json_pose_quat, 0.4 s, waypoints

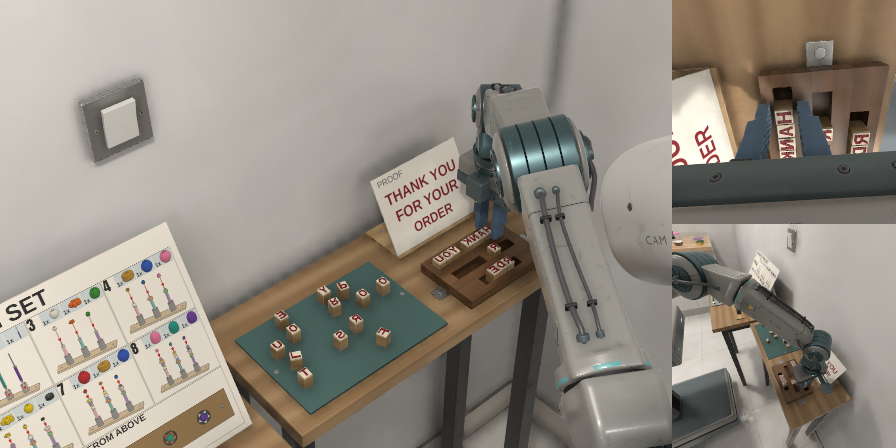R 604 -412 30, 0 0 -100, -100 2 0, 24. Base. Camera -171 533 1056, 59 -48 -64, -65 -76 -3
{"arm": {"position": [0.604, -0.412, 0.030], "rotation": [0.001, 0.701, -0.713, -0.001], "gripper": 0.024}, "base": [0.000, 0.000, 0.000]}

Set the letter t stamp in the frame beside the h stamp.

{"arm": {"position": [0.600, -0.366, 0.060], "rotation": [0.001, 0.698, -0.716, -0.001]}}
